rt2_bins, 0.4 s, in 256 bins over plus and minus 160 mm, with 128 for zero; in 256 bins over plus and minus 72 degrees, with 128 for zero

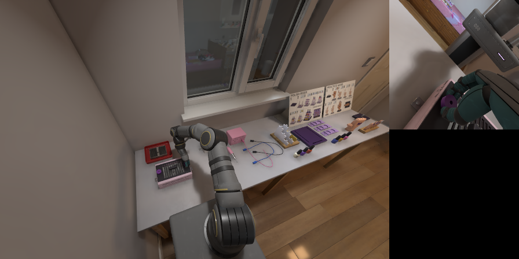R 453 36 91, 0 -1 -100, -100 -3 0, 20, tips 13 23 104, 20 55 105, 5 57 105. Base. Camera 18 131 819, 68 -24 -70, -33 -94 0

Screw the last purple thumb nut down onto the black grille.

0 128 128 128 129 128 47 238 128 129 128 128 127 128 128 128 128 128 128 128
